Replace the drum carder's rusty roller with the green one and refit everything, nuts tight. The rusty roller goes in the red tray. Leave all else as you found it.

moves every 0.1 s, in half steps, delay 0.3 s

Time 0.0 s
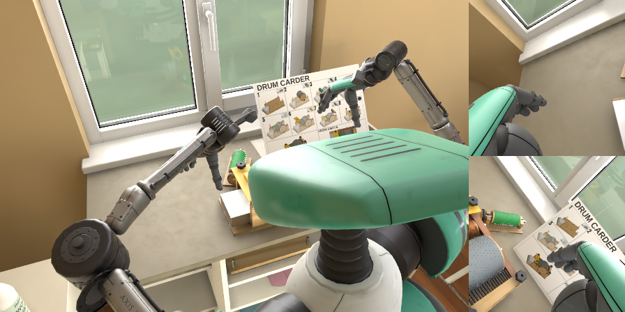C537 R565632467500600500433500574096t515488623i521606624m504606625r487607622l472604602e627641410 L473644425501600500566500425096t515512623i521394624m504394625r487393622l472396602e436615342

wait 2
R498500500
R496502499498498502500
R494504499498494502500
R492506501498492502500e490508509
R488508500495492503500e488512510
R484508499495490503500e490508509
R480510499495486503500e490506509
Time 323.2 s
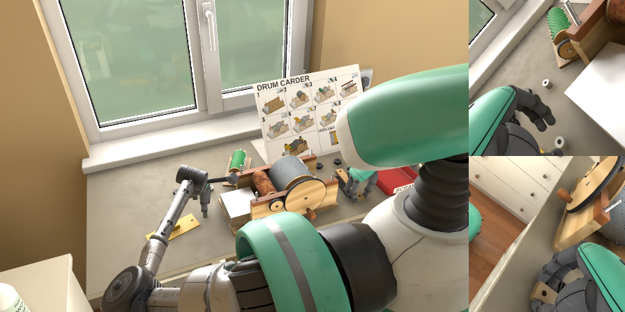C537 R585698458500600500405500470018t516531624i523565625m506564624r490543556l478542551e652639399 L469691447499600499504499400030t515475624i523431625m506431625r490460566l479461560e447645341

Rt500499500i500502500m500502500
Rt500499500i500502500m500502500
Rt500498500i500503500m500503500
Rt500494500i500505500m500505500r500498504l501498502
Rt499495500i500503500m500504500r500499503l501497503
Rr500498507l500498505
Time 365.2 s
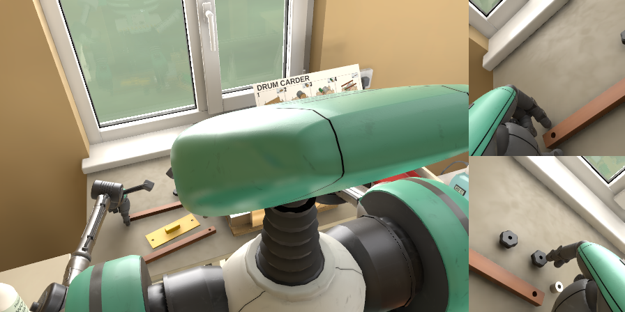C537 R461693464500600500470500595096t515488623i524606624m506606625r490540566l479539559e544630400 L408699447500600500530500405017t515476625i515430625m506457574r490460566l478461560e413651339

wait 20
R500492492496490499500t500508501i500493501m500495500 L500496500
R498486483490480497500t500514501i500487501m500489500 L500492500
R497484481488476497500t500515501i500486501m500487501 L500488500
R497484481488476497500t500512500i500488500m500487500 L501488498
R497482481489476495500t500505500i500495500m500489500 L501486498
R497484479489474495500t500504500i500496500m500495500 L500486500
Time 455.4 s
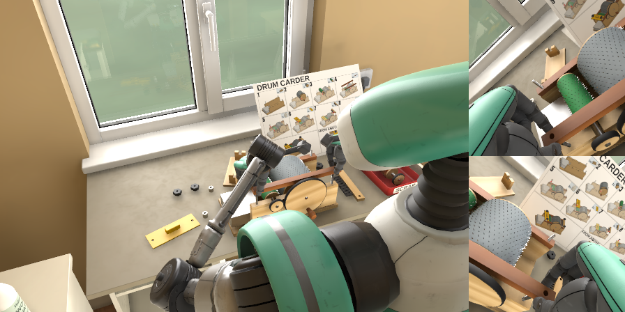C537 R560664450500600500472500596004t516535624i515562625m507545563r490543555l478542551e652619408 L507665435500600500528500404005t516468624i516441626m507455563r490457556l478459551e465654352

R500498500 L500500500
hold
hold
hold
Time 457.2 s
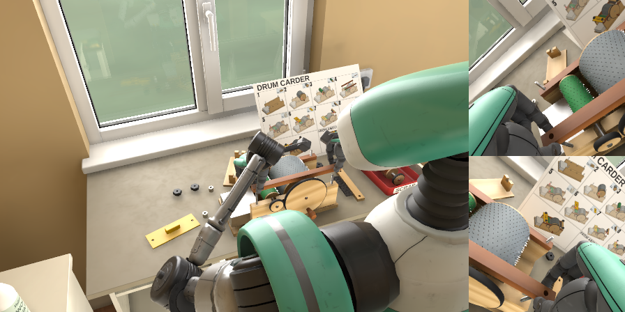C537 R560661450500600500472500596004t516535624i515562625m507545563r490543555l478542551e652618408 L507662434500600500528500404005t516468624i516441626m507455563r490457556l478459551e465654353

hold
R500502500 L502502501
R502506501 L502506499
R502510501 L504508499
R502510501 L504508499
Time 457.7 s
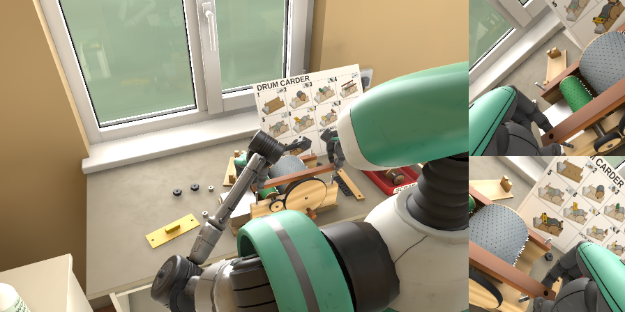C537 R560660450500600500472500596004t516535624i515562625m507545563r490543555l478542551e652618408 L507662435500600500528500404005t515468624i516441626m507455563r490457556l478459551e465654353

R500510500 L502510499
R500510500 L500510500
R498510499 L500510500
R500510500 L500510500
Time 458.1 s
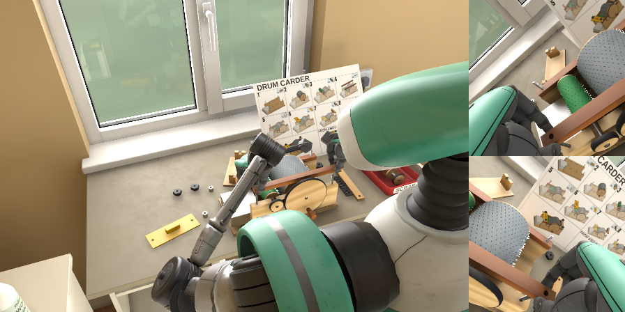C537 R560663450500600500472500596004t516535624i515562625m507545563r490543555l478542551e652619408 L508664434500600500528500404005t515468624i516441626m507455563r490457556l478459551e465655353

R500510500 L501512498
R500496500 L500498500
hold
hold
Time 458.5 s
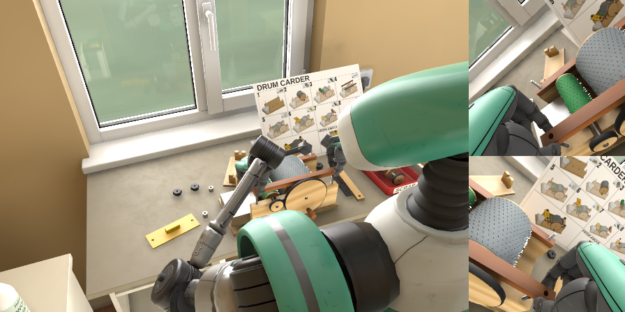C537 R560665450500600500472500596004t516535624i515562625m507545563r490543555l478542551e652620407 L508665435500600500528500404005t515468624i516441626m507455563r490457556l478459551e465655352

hold
hold
hold
R498500499 L501502498
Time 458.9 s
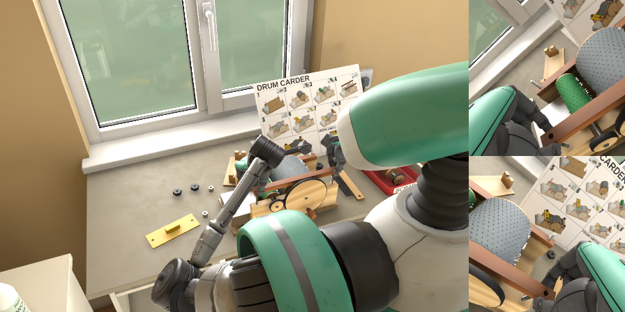C537 R560664450500600500472500596004t516535624i515562625m507545563r490543555l478542551e652619408 L508665435500600500528500404005t516468624i516441626m507455563r490457556l478459551e465655352

R498504499 L501504498
R500508500 L500508500
R500508500 L500510500
R500498500 L500498500
L500498500
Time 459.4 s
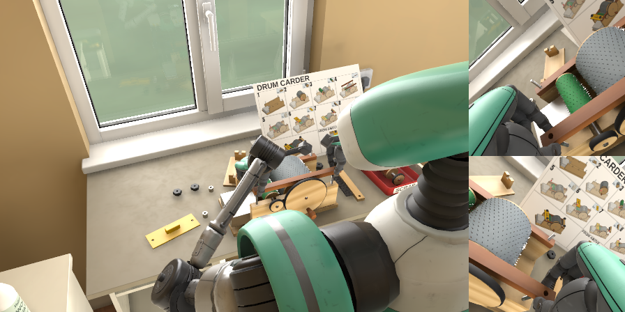C537 R560665450500600500472500596004t516535624i515562625m507545563r490543555l478542551e652620407 L508665435500600500528500404005t516468624i516441626m507455563r490457556l478459551e465655352

hold
hold
hold
Lt501482494
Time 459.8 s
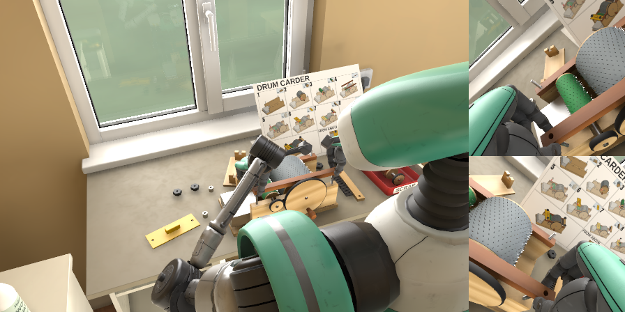C537 R560665450500600500472500596004t516535624i515562625m507545563r490543555l478542551e652620407 L508665435500600500528500404005t516468624i516441626m507455563r490457556l478459551e465655352

hold
R498496499 L500498500
R498492499 L500494500
R500488500 L500492500
R500488500 L502492499
R500488500 L502492499
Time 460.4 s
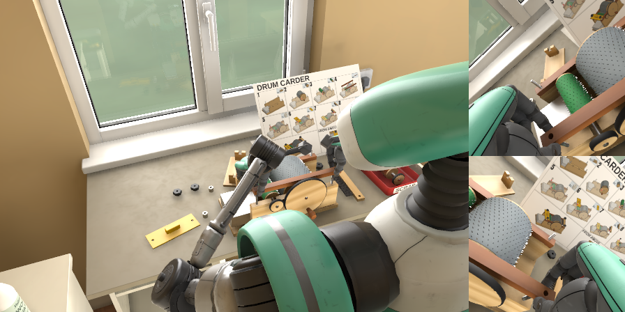C537 R560664450500600500472500596004t516535624i515562625m507545563r490543555l478542551e652620408 L507665435500600500528500404005t515468624i516441626m507455563r490457556l478459551e465655352

R498490499 L500490500
R498490499 L500490500
R500490500 L500492500
R501492498
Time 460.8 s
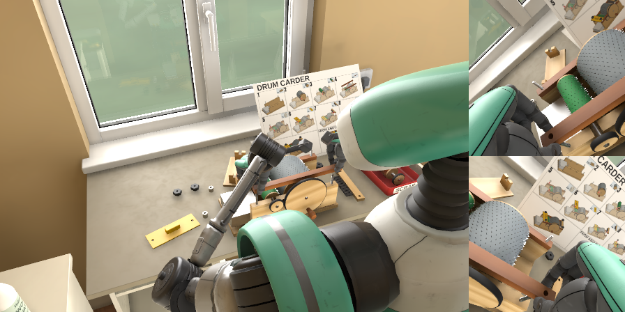C537 R560662451500600500472500596004t516535624i515562625m507545563r490543555l478542551e652619408 L508663435500600500528500404005t515468624i516441626m507455563r490457556l478459551e465654353

hold
hold
hold
R498502499
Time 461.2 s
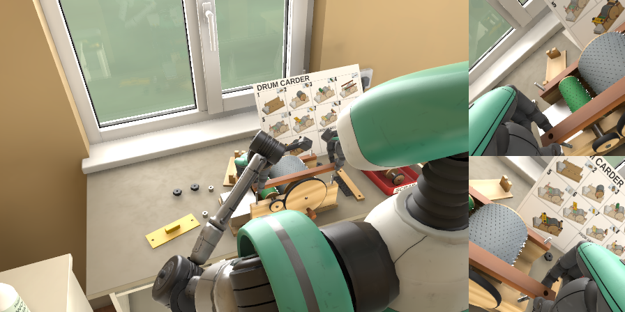C537 R560660450500600500472500596004t516535624i515562625m507545563r490543555l478542551e652618408 L508662435500600500528500404005t515468624i516441626m507455563r490457556l478459551e465654353

R498504499 L500504500
R500508500 L500508500
R500508500 L502508499
R500508500 L502508499
R500510500 L500508500
R500510500 L500510500
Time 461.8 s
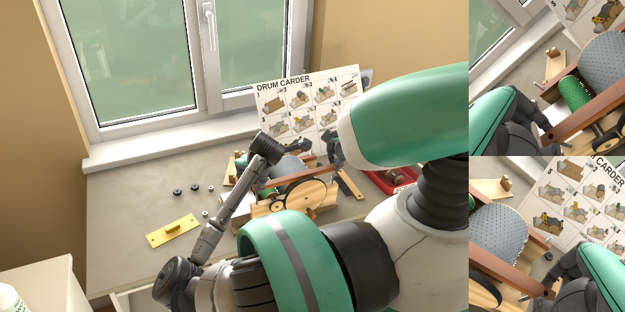C537 R560662450500600500472500596004t516535624i515562625m507545563r490543555l478542551e652619408 L507663435500600500528500404005t515468624i516441626m507455563r490457556l478459551e465654353

R500510500 L500510500
R500510500 L500510500
R500510500 L500512500
R500496500 L500498500
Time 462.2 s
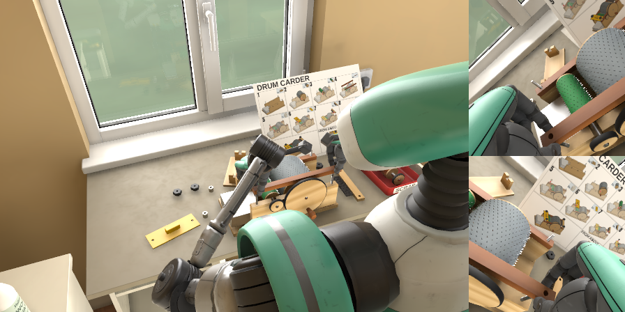C537 R560664451500600500472500596004t516535624i515562625m507545563r490543555l478542551e652620408 L508665435500600500528500404005t515468624i516441626m507455563r490457556l478459551e465655352

hold
hold
hold
hold
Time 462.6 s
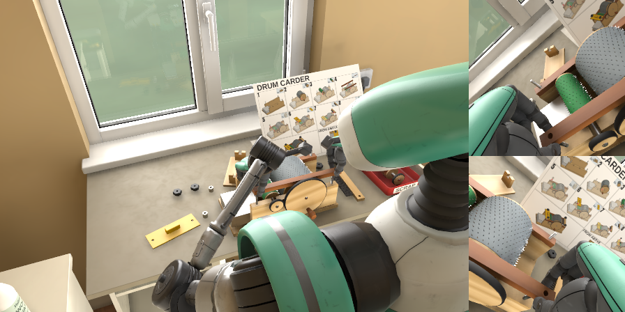C537 R560664450500600500472500596004t516535624i515562625m507545563r490543555l478542551e652620407 L508665435500600500528500404005t515468624i516441626m507455563r490457556l478459551e465655352

hold
R498502499 L500502500
R498504499 L500504500
R500506500 L501508498
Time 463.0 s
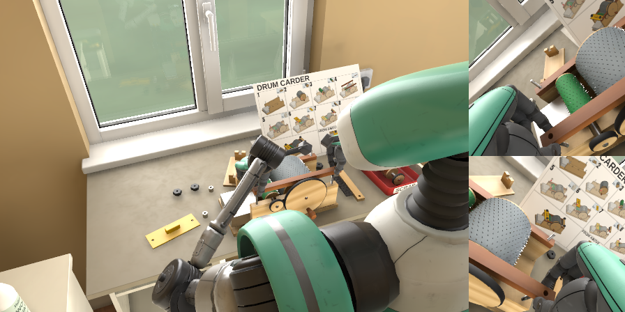C537 R560664451500600500472500596004t516535624i515562625m507545563r490543555l478542551e652620407 L508665435500600500528500404005t515468624i516441626m507455563r490457556l478459551e465655352

R500508500 L501512498
R500498500 L500500500
hold
hold
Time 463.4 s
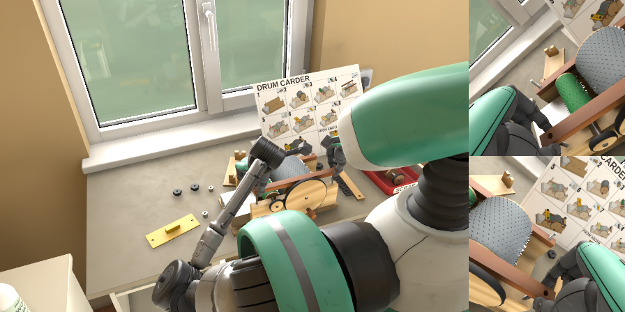C537 R560665450500600500472500596004t516535624i515562625m507545563r490543555l478542551e652620407 L508666435500600500528500404005t515468624i516441626m507455563r490457556l478459551e465655352

hold
hold
Rt502518493 L500500500
hold
R498496499 L500496500
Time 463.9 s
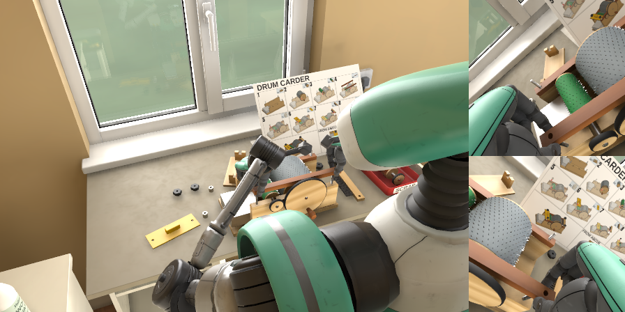C537 R560665450500600500472500596004t516534624i515562625m507545563r490543555l478542551e652620407 L508665435500600500528500404005t515468624i516441626m507455563r490457556l478459551e465655352

R498490499 L501492498
R500488500 L500490500
R500488500 L500490500
R500490500 L500490500
R498490499 L500490500
R498488499 L500490500
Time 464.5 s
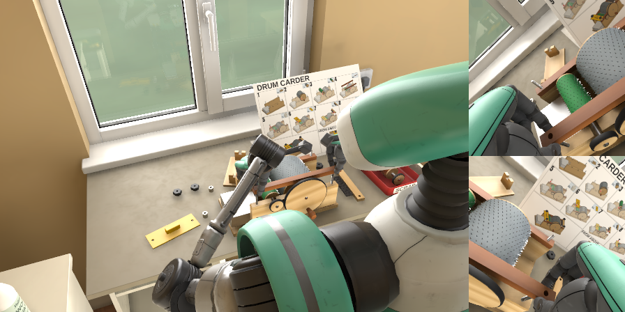C537 R560663451500600500472500596004t515535624i515562625m507545563r490543555l478542551e652620408 L508664435500600500528500404005t515468624i516441626m507455563r490457556l478459551e466655353

R500488500 L501492498
L501494498
hold
hold
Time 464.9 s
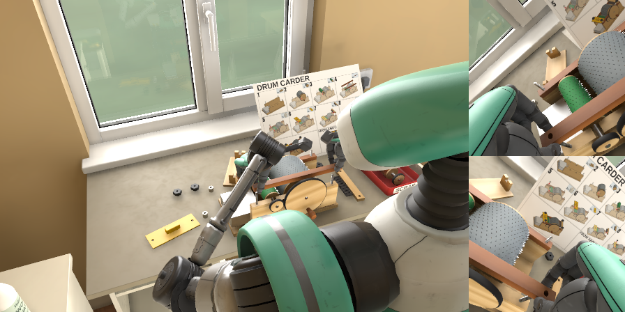C537 R560661451500600500472500596004t515535624i515562625m507545563r490543555l478542551e652619408 L507662435500600500528500404005t515468624i516441626m507455563r490457556l478459551e466654353

hold
R501502498 L500502500
R501504498 L502506501
R500508500 L502510501
R500508500 L500510500
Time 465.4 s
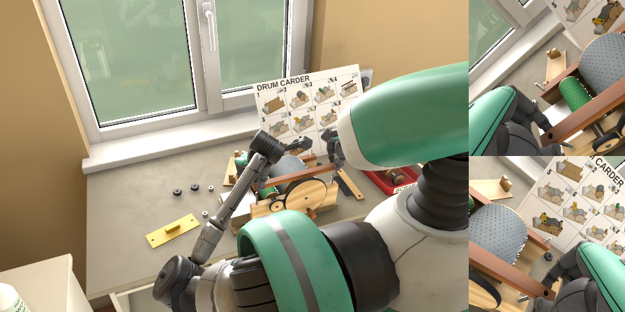C537 R560660451500600500472500596004t515535624i515562625m507545563r490543555l478542551e652619408 L508662434500600500528500404005t515468624i516441626m507455563r490457556l478459551e466654354

R500508500 L500510500
R501510498 L500510500
R501510498 L501510498
R500510500 L501508498
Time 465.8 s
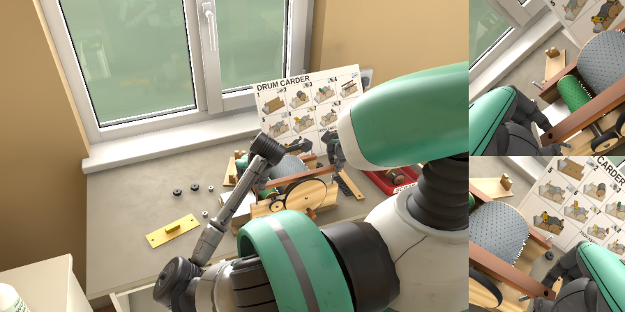C537 R560662451500600500472500596004t515535624i515562625m507545563r490543555l478542551e652620408 L508664435500600500528500404005t515468624i516441626m507455563r490457556l478459551e466655353

R500510500 L500508500
R500510500 L500512500
R500498500 L500500500
L500498500
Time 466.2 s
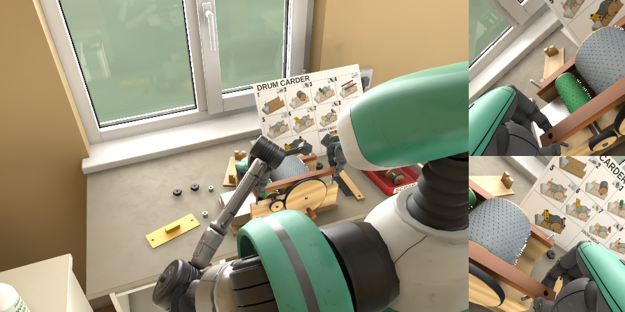C537 R560665450500600500472500596004t515534624i515562625m507545563r490543555l478542551e652621407 L508665435500600500528500404005t515468624i516441626m507455563r490457556l478459551e466655352

hold
hold
hold
hold
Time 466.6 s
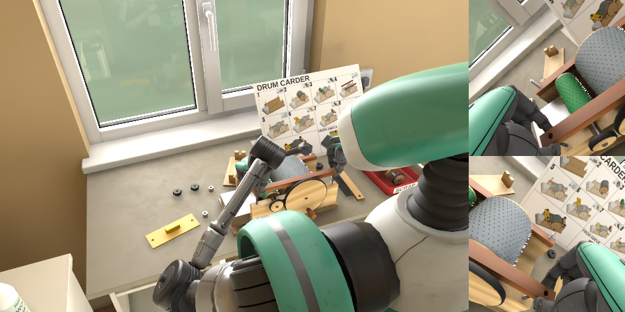C537 R560665450500600500472500596004t515535624i515562625m507545563r490543555l478542551e652621407 L508665435500600500528500404005t515468624i516441626m507455563r490457556l478459551e466655352

hold
R500502500 L500504500
R500506500 L500508500
R500508500 L500510500
R500498500 L500500500
hold
R499498502
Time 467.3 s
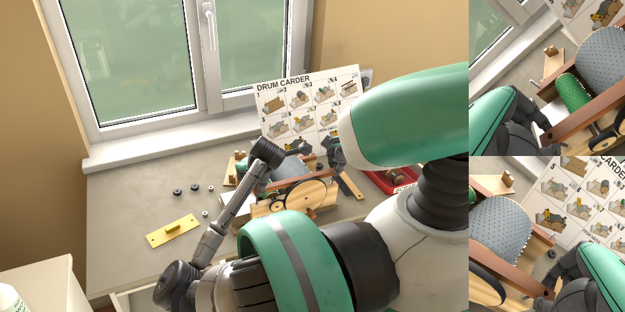C537 R561666450500600500472500596004t515535624i515562625m507545563r490543555l478542551e652621407 L508666435500600500528500404005t515468624i516441625m507455563r490457556l478459551e466656352

hold
hold
hold
hold
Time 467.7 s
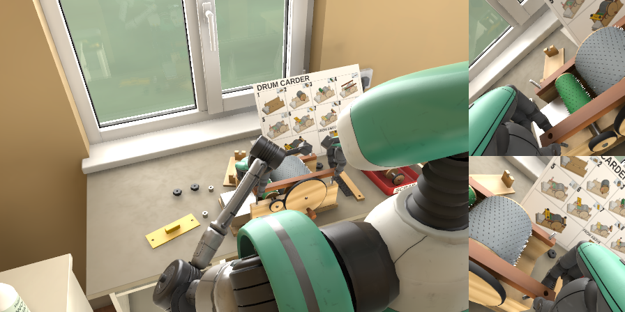C537 R561665450500600500472500596004t515535624i515562625m507545563r490543555l478542551e652621407 L508665435500600500528500404005t515468624i516441626m507455563r490457556l478459551e466655352

R498496499 L500498500
R498490499 L501494498
R500488500 L500492500
R500488500 L500490500
R500488500 L500490500
R498488499 L500490500
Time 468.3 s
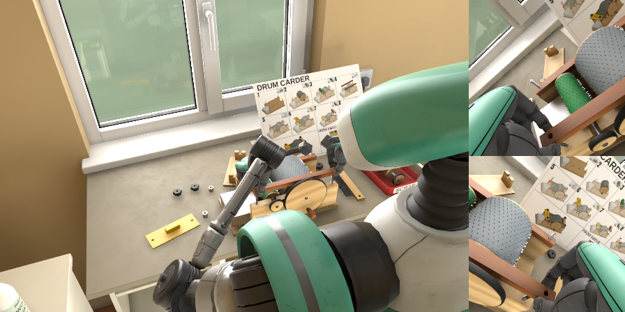C537 R560664450500600500472500596004t515535624i515562625m507545563r490543555l478542551e652620407 L508665434500600500528500404005t515468624i516441626m507455563r490457556l478459551e466655352

R499488498 L500490500
R501490498 L500490500
R500492500
hold
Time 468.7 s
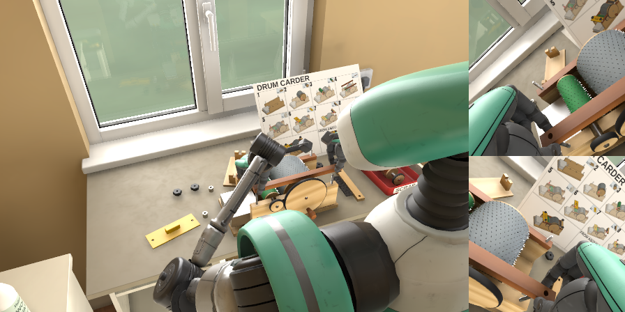C537 R560661450500600500472500596004t515535624i515562625m507545563r490543555l478542551e652620408 L508663435500600500528500404005t515468624i516441626m507455563r490457556l478459551e466655353

hold
hold
R498502499 L499502498
R496504499 L497504497
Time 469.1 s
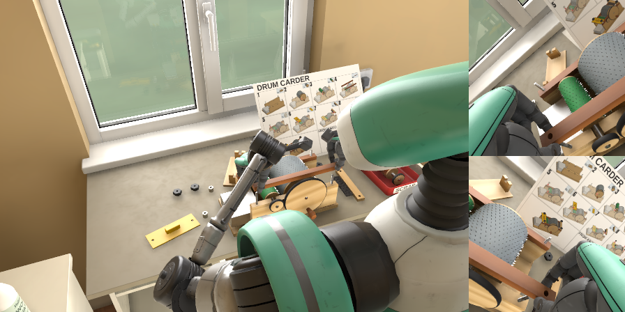C537 R560660450500600500472500596004t515535624i515562625m507545563r490543555l478542551e652619408 L508662435500600500528500404005t515468624i516441626m507455563r490457556l478459551e466655354

R495504496t504518494 L494506498
R495504496 L494506500
R494504498 L496506499
R496504499 L498506499
R498506499 L500506500
